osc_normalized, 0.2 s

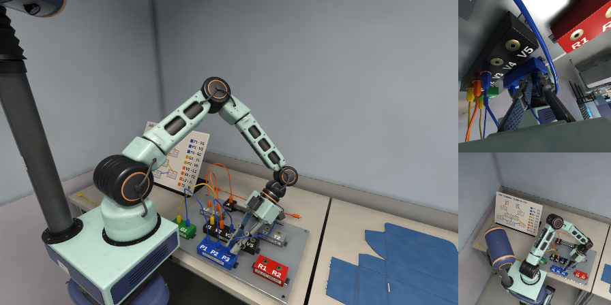R 220 -218 68, -64 31 -71, -48 -88 4, 16. Base. Camera -251 -463 617, 80 46 -39, 51 -86 2

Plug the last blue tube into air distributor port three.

[0.000, 0.000, 0.000, 0.000, 0.000, 0.000, 0.60, 0.000, 0.000, 0.000]
